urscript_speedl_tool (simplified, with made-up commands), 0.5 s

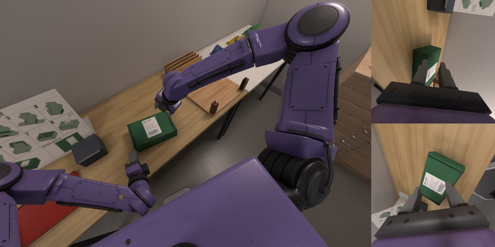R -104 493 384, -36 91 22, 78 42 -47, 60. L -225 574 189, -41 42 81, -19 -91 38, 30. Base. Camera 694, 0 85 53, 100 0 0

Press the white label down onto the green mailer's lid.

right: speedl(in_tool([0.000, 0.000, 0.000, 0.00, 0.00, 0.00]), a=5)
right: rq_move(92)
left: speedl(in_tool([0.058, 0.026, -0.016, -0.01, 0.13, 0.00]), a=5)
left: rq_move(92)
set_base([0.000, 0.000, 0.000])
